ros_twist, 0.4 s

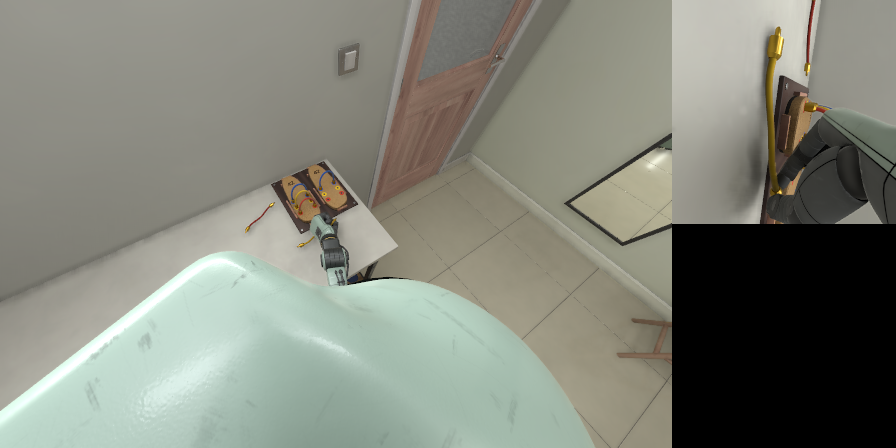R 412 373 854, 82 15 -56, -19 98 0, 1, tips 19 41 148, 22 69 151, 8 53 78, -14 49 70. Base. Head 43 60. Camera 79 45 1653, 37 34 -87, 68 -74 0

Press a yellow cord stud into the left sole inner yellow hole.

twist: {linear: {x: -0.005, y: -0.004, z: 0.023}, angular: {x: 0.00, y: 0.00, z: -0.01}}
gripper: {position: 0.000}
thumb: {thumb_x: 0.000, thumb_y: 0.000, thumb_z: 0.000}
index: {index_x: 0.000, index_y: 0.000, index_z: 0.000}
middle: {middle_x: 0.000, middle_y: 0.002, middle_z: -0.004}
ring: {ring_x: 0.000, ring_y: 0.001, ring_z: -0.002}
cmd_vel: {linear: {x: 0.000, y: 0.000}, angular: {z: 0.000}}
head: {pan: 0.00, tilt: 0.00}
